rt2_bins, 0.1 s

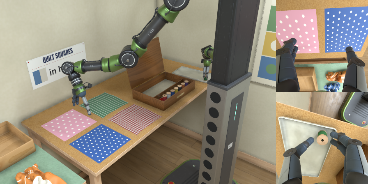R 336 -467 51, 0 0 -100, -47 88 0, 43, tips 0 -30 146, 12 30 147, -12 30 147. L 442 593 168, 0 0 -100, -100 0 0, 126, tips 0 75 145, 12 -74 147, -12 -74 147. Base. Camera -760 1213 965, 66 -58 -48, -67 -74 -4

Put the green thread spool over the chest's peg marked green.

0 128 128 128 128 128 128 172 128 130 128 128 126 128 128 126 128 128 128 128 128 128 128 0 128 128 128 128 128 128 128 128 128 128 128 128
